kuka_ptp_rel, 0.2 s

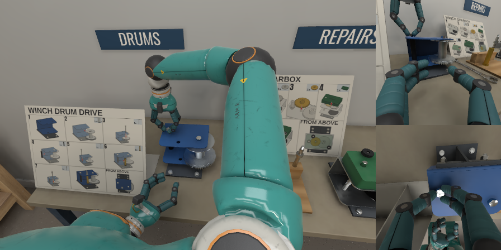R joints 111 46 -100 75 -69 74 -29, 563 -133 143, -1 0 -100, -24 -97 0, 7, tips 0 -12 145, 12 13 146, -12 11 146. L joints 17 14 -58 112 -58 -31 155, 379 -124 74, 79 -61 0, -61 -79 0, 38, tips 0 28 145, 12 -27 147, -12 -27 146. Torso joints 463. Base. Camera -11 -182 648, 75 -4 -66, -10 -99 -6

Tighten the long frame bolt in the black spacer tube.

R: PTP_REL {A1 0.92, A2 -0.25, A3 -1.72, A4 -0.13, A5 1.25, A6 -1.09, A7 23.51}
R: GRIP(0.0)
R: SET_thumb({thumb_x 0.0, thumb_y 1.1, thumb_z 0.1})
L: GRIP(38.1)
